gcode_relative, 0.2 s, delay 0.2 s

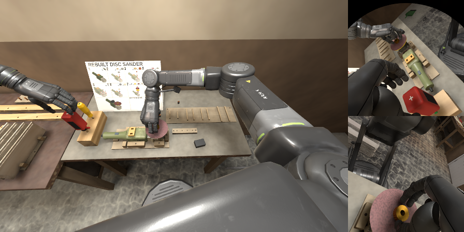R 386 -31 133, -1 1 -100, -90 43 1, 32, tips 15 23 124, 23 70 126, 6 70 125, -10 40 66, -22 39 59. L 494 319 251, 0 0 -100, 35 94 0, 62, tips 15 -8 124, 21 -85 125, 4 -86 125, -12 -86 122, -28 -88 109. Base. Head -17 53. Camera 67 -20 640, 56 -18 -81, -30 -95 0

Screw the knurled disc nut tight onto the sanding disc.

T1 G91 G1 X-0.5 Y-0.6 Z0.8 A0.1 B0.1 C0.3 S32.0
T2 G91 G1 X-0.2 Y-0.4 Z0.2 A0.0 B0.0 C0.0 S62.3
